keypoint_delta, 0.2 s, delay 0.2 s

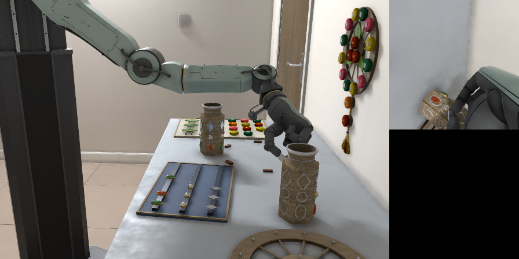R 219 322 835, -39 47 -79, 91 33 -25, 3, tips 22 40 128, 24 70 131, 8 54 76, -13 52 68. Camera 431, 0 29 96, 100 -1 0

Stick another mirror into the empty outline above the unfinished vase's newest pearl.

R506519498530455468521456475t501507497i501494497m500500500r500499500
